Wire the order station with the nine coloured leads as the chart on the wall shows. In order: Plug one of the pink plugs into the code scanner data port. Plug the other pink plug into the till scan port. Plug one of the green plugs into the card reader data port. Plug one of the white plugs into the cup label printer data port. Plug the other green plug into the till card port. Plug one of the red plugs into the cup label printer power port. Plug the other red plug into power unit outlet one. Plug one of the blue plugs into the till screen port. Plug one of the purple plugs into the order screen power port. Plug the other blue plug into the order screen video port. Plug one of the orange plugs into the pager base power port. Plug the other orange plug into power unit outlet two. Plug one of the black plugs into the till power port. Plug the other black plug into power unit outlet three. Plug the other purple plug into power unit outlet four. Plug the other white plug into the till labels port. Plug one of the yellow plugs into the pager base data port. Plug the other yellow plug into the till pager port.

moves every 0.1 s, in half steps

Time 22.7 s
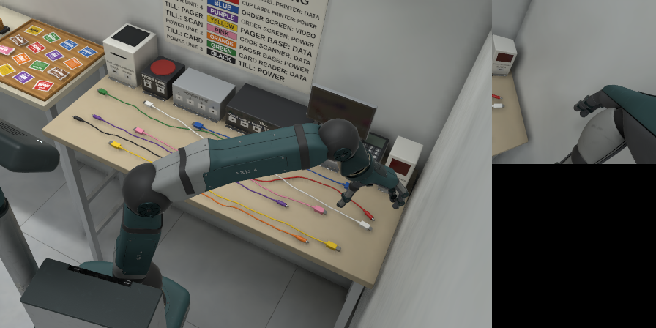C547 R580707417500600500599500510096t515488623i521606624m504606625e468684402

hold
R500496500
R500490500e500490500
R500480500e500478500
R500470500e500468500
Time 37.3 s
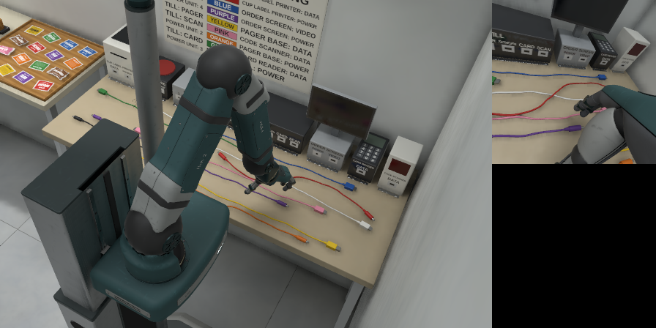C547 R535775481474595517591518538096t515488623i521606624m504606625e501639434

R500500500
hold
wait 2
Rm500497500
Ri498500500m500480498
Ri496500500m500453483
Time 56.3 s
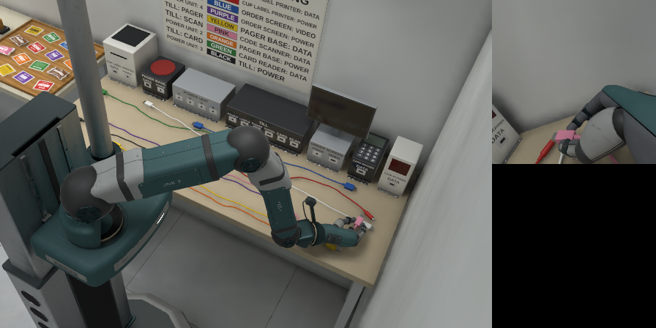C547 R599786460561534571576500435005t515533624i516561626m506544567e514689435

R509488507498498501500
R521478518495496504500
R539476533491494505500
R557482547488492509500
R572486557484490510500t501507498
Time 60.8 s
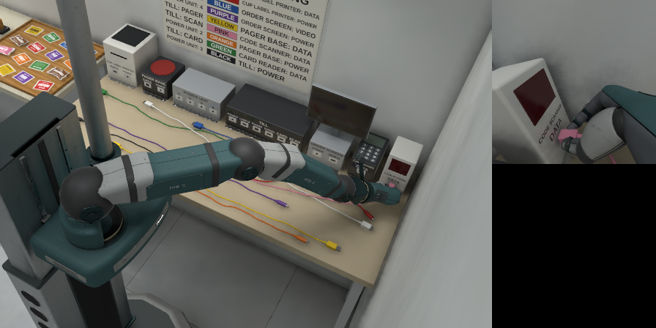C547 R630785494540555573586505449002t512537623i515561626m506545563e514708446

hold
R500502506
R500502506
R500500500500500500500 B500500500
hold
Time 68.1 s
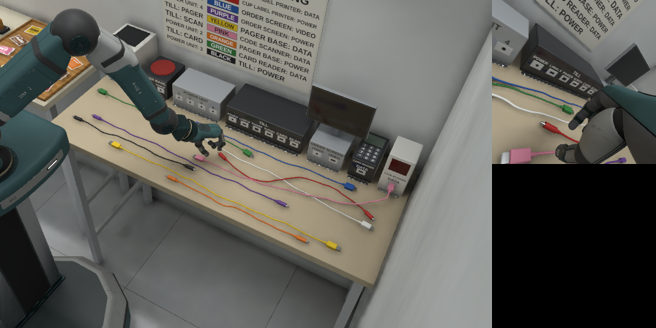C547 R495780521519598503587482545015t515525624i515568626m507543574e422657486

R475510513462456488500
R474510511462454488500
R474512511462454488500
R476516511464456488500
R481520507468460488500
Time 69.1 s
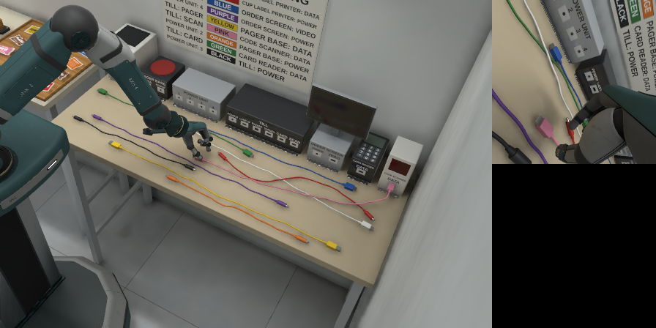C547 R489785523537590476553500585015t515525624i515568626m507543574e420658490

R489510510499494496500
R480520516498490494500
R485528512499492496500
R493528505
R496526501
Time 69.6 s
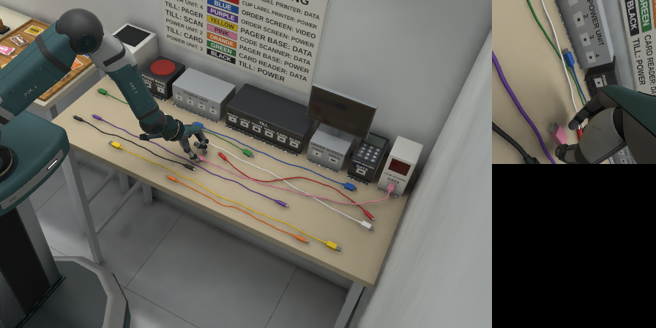C547 R486791526541588477549500587015t515525624i515568626m507543574e422661493

R498518501
R500510500
hold
Ri500501500
hold
Rt500505500i500494500
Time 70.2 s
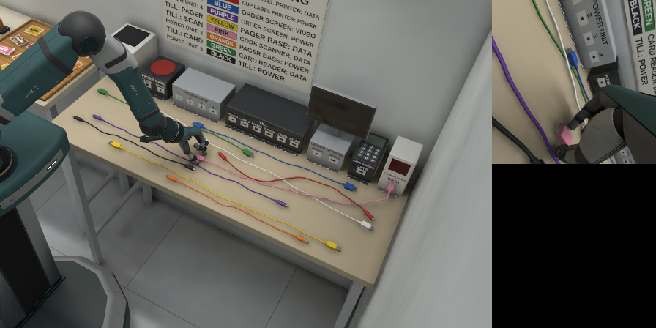C547 R486792526541588477549500587015t515525624i515568625m507543574e423663494

Ri500495500
Ri500494500
Rt501504500i501493500
Rt501504500i501493500
Rt500504500i501492499
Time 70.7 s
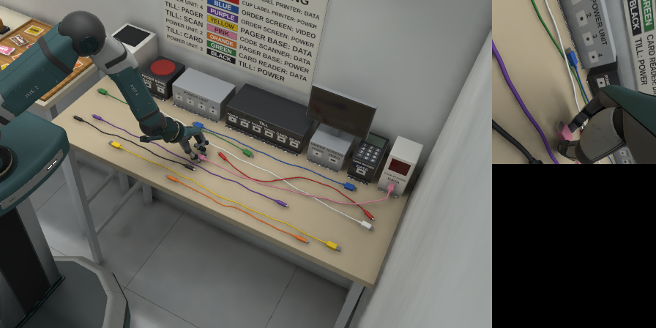C547 R486792526541588478549499587006t515532624i515562627m507543574e423663494

Rt500504500i501491499
Rt500502499i501493498
Rt500503499i501492498m500500498
R499494498m500500497
R501484496t501505499i501494498
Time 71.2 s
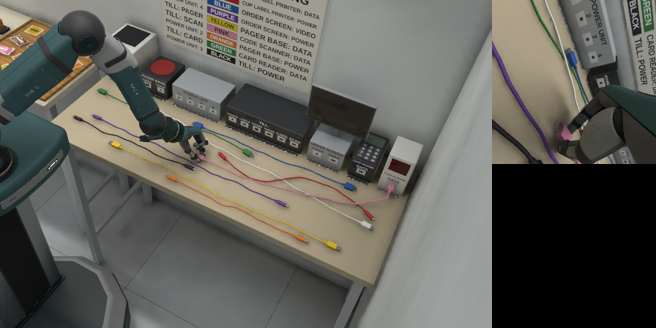C547 R486791526541588478549499587006t515531625i516559626m507543572e423663494

R512480491500502500500t501504499m500500497
R524484485500504500500
R530492483500506500500
R532498482500506500500
R531504480498506501500m500500498
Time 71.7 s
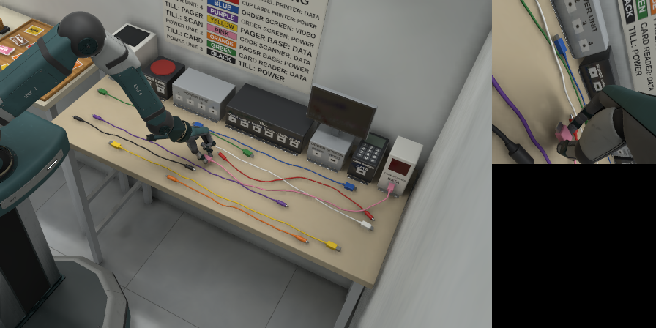C547 R493789522540588476553500585006t515530625i516559626m507544570e423662491

R528508483500506500500
R517512489
R507514495
R499510498
R499508498501502502500
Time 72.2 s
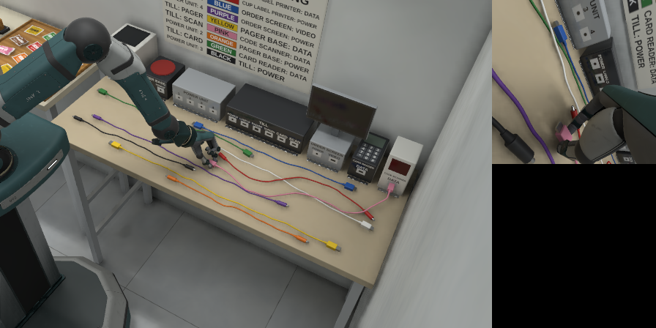C547 R495792520539588475555500584006t515530625i516559626m507544568e426665490

R502502499509514512500
R506498498516528522500
R506498498520534525500
R506498498521536522500
R505500496522538520500
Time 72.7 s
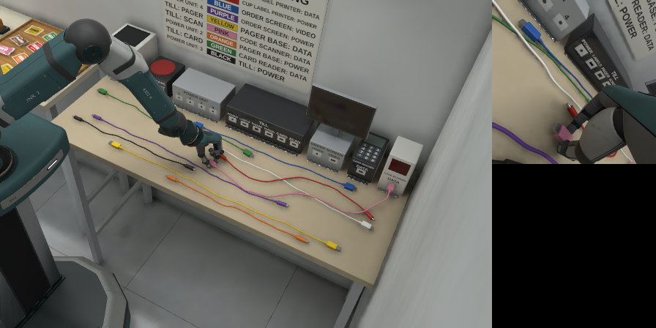C547 R496792520516597483575500566006t515530625i516559626m507544568e426665489

R505500496524538519500
R503500497523538517500
R502500495524540515500
R502500495526540512500
R502500493525540510500
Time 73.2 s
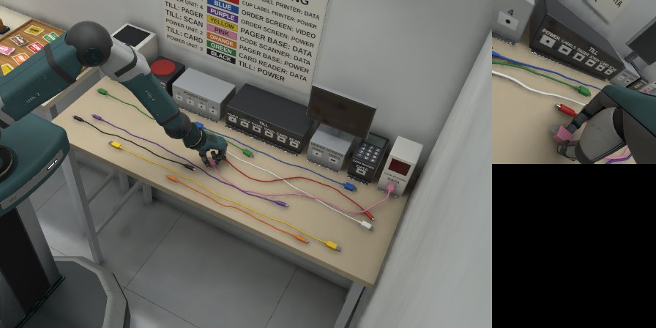C547 R496792520499600503594500534006t515530625i516558626m507544568e427665487

R502502493526538508500
R500502494527538505500
R498502494529538504500
R498502494530538502500
R497502492532536499500
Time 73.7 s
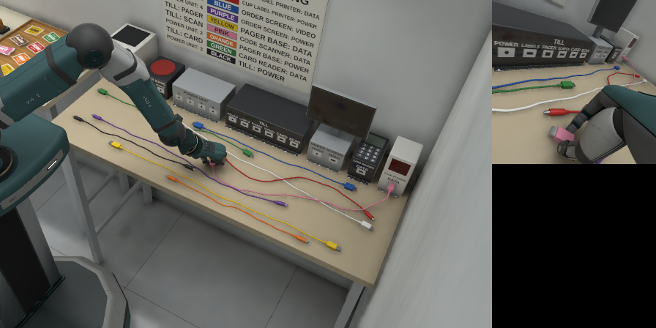C547 R496792519501595530600500498006t515530625i516558626m507544568e428665486

R497502492532534499500
R497504492533534497500
R498504494536532493500
R497506497537530491500
R499508496538528488500
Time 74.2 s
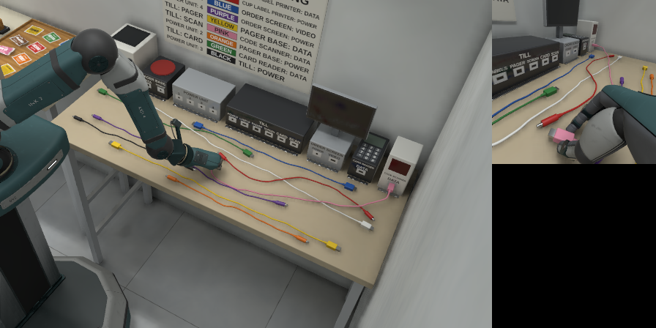C547 R496792519519580557595500469006t515530625i516559626m507544568e430668485

R501508497540524486500
R502508499539522484500
R503508501540518481500
R503508501541516479500
R503508501542514476500
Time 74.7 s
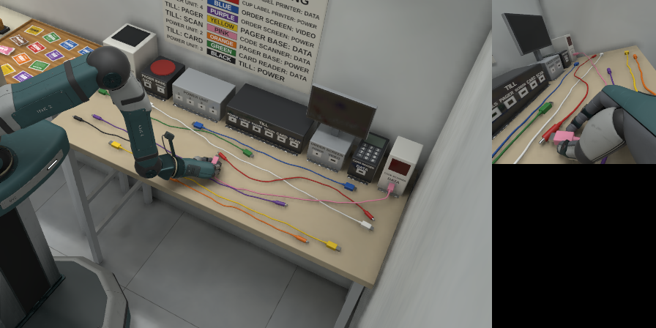C547 R497793520540554575588500453006t515530625i516559626m507544568e436681487

R503508501539510478500
R501506502524506485500
hold
hold
hold
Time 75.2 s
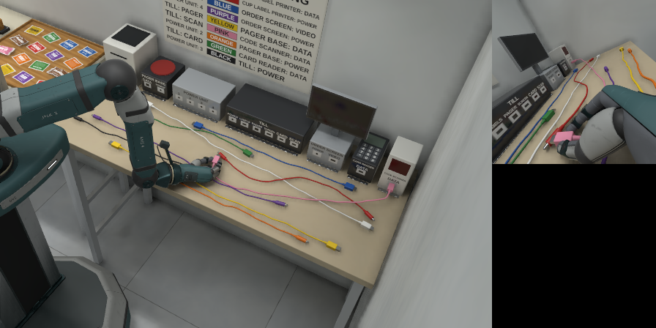C547 R497793520548534581586500449006t515530625i516559626m507544568e438690489

hold
Rt500506498i501494498
R501496497i501493498m500500499
R501490497
R500484500
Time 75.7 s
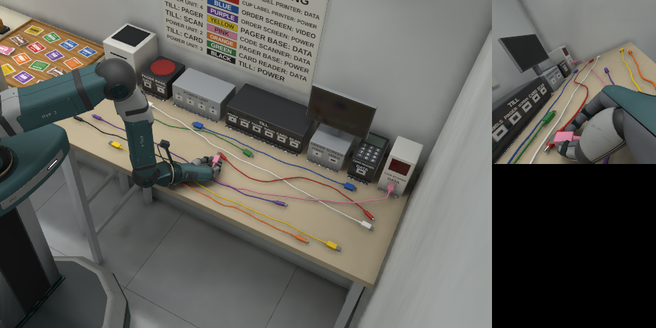C547 R498792520548534581586500449006t515530624i516558626m507544567e438689488

R500478500m500500499
R500474500
R500472500
R498482501
hold
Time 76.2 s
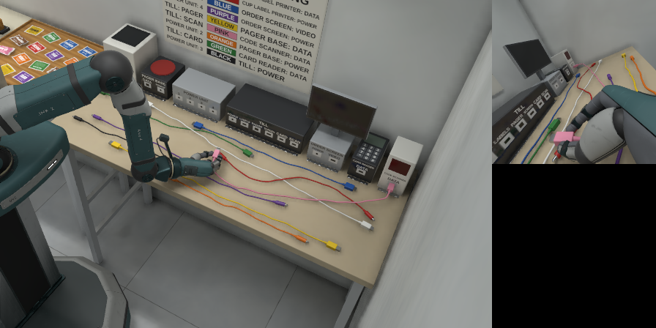C547 R498786520548534581586500449006t515530624i516558626m507544567e437684488

R500500500
hold
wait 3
R504490488499502503500
R511480473497506503500
R525480453495508504500
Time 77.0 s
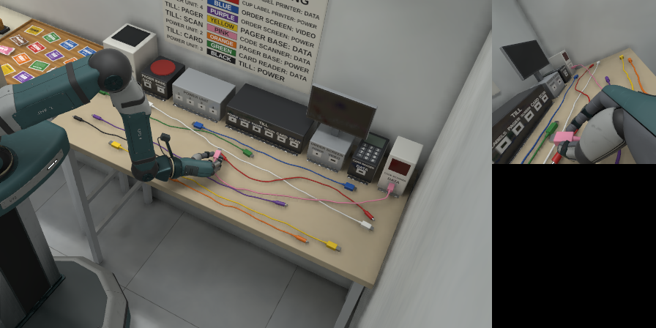C547 R499784518549536579585501447006t515530624i516558626m507544567e436681486

R541486438492512507500
R568488435490514508500
R589486434489514510500t501507499i501493498
R603484437489512510500
R608486446490510512500t501509498i501492497m500501499
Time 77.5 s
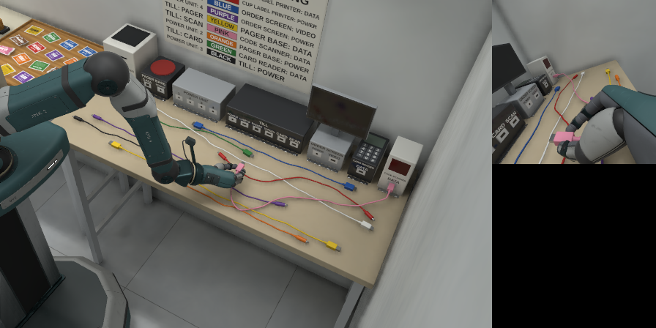C547 R518781501554546570578502438006t515530625i516558626m507544567e437676475

R606496487489502510500t501510497i502491497m500501498
R601504534491494510500t501511497i502490497m500500497
R591510565494490506500t501512497i502489497m500500497
R579514578495490504500t501513497i502487496
R565514574497490503500
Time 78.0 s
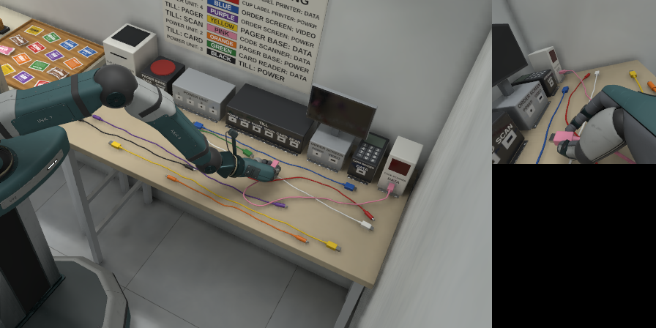C547 R544783511548555569581504441006t515531624i516558626m507545563e441687478

R554512568497490503500
R542508553496492501500t501513496
R532506542498494501500
R516504522
R505502507
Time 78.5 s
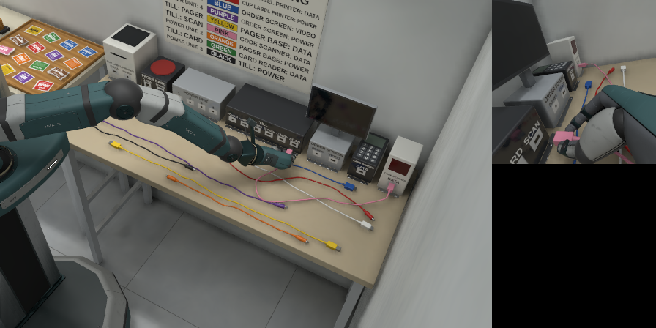C547 R554785523542557570584504446006t515531624i517557626m507545563e442699482

Rt501511497i501490496
R498500501t501507498i501493497
Ri500494498m500500501
Rt501506498m500500502
hold
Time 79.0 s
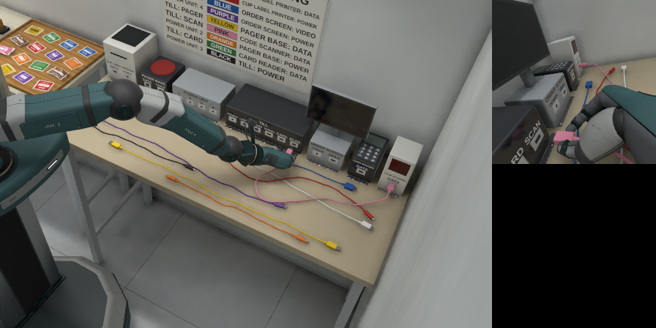C547 R554785524542557570584504446006t515531624i516558626m507545564e442699482

Rm500500502
R501500504
R505502509498498501500
R507504514494496500500
R509502518494494500500
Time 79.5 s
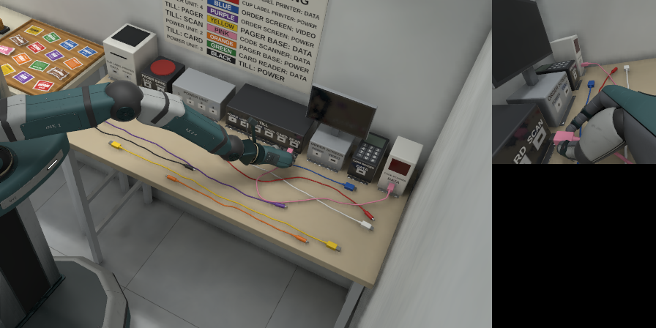C547 R555786525541559570585503447006t516530624i516558626m507545566e442701483

R508502516496496499500
R507502514
R509498512499498498500
R508498510
R505500509
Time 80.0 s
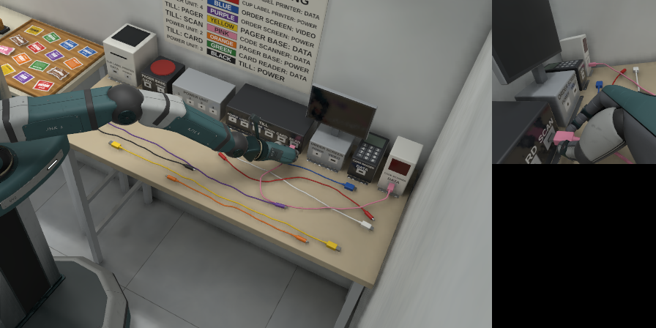C547 R557786529539560570586502450006t516530624i516558626m507545566e442706484

R505500507
R502498506500500500500t500507499i501493498
Rt500508498i501492497
Rt501510498i502491497m500500499
Rt502511497i502489496m500500498
